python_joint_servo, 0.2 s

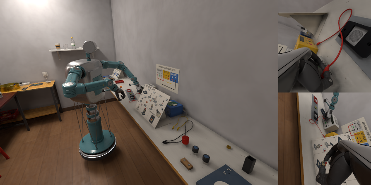R joints 73 68 -73 119 79 -48 -30, 476 -230 204, 33 -10 -94, 29 96 0, 8, tips 17 30 107, 18 63 108, 6 44 74. L joints 84 61 -115 86 101 -12 -52, 536 351 38, 30 19 -94, -53 85 0, 0, tips 20 -36 106, 19 -56 108, 7 -45 63. Torso joints 308. Base. Camera 847 -1283 698, -19 91 -36, 98 19 -4
right.servo_j([1.278, 1.184, -1.269, 2.079, 1.380, -0.846, -0.519])
right.gripper.move(0.008)
right.move_thumb(0.017, 0.030, 0.107)
right.move_index(0.018, 0.063, 0.108)
right.move_middle(0.006, 0.044, 0.074)
left.servo_j([1.463, 1.059, -2.011, 1.497, 1.770, -0.209, -0.900])
left.gripper.move(0.000)
left.move_thumb(0.020, -0.036, 0.106)
left.move_index(0.019, -0.056, 0.108)
left.move_middle(0.007, -0.045, 0.063)
torso.move(0.308)
base.move(0.000, 0.000, 0.000)

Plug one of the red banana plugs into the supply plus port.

right.servo_j([1.278, 1.184, -1.269, 2.079, 1.380, -0.845, -0.520])
right.move_thumb(0.017, 0.030, 0.106)
right.move_index(0.018, 0.064, 0.108)
left.servo_j([1.492, 1.057, -2.053, 1.516, 1.707, -0.186, -0.820])
left.move_thumb(0.019, -0.053, 0.095)
left.move_index(0.023, -0.039, 0.096)
left.move_middle(0.006, -0.045, 0.063)
